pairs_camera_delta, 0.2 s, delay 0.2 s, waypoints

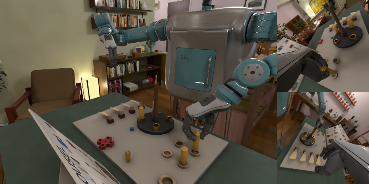R -124 -135 784, 2 93 36, 30 33 -89, 35, tips 15 22 124, 21 72 125, 4 72 125. L 175 130 492, 2 93 36, 100 0 -5, 10, tips 15 -32 124, 24 -58 125, 6 -56 125. Base. Camera 382, -2 -93 -36

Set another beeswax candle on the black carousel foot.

R: position x=+0 y=+0 z=+0 rotation rx=-0.1 ry=+0.4 rz=-0.1 grip=+1 thumb thumb_x=+0 thumb_y=-1 thumb_z=+0 index index_x=+0 index_y=+0 index_z=+0 middle middle_x=+0 middle_y=+0 middle_z=+0 | L: position x=-40 y=-36 z=+40 rotation rx=+0.2 ry=+0.4 rz=+0.0 grip=-10 thumb thumb_x=+2 thumb_y=-20 thumb_z=-7 index index_x=-2 index_y=+9 index_z=-3 middle middle_x=-1 middle_y=+9 middle_z=-4 | base forward=+0 left=+0 turn_left=+0.0
